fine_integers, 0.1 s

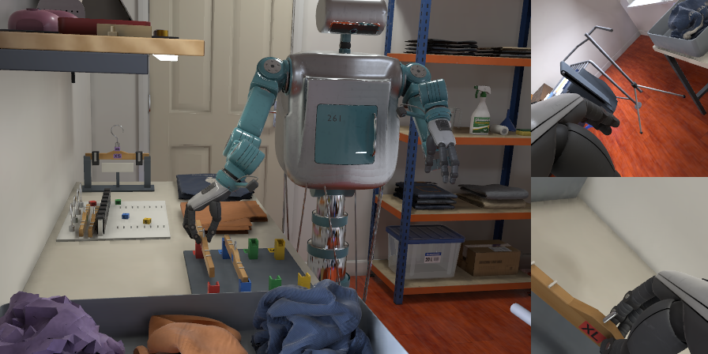R 549 -472 104, -1 0 -100, 5 -100 0, 8, tips 15 35 124, 24 57 125, 6 58 125. L 545 119 265, 0 0 -100, -100 0 0, 96, tips 15 12 123, 21 -106 124, 4 -106 125. Base. Camera 1902 -547 548, -96 16 -21, 15 99 4
54918,-47205,10384,-31380,-733,84,768,1549,3493,12387,2409,5744,12531,643,5779,12496,54499,11859,26546,-22214,22208,4,9600,1515,1196,12310,2122,-10565,12424,411,-10618,12530,0,0,0

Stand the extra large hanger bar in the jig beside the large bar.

55867,-46724,9670,-31375,-752,-12,0,1638,4330,12101,2301,5204,12353,611,5343,12320,54499,11809,26567,-22222,22216,0,9600,1515,1196,12310,2122,-10565,12425,411,-10618,12530,-5,-5,3
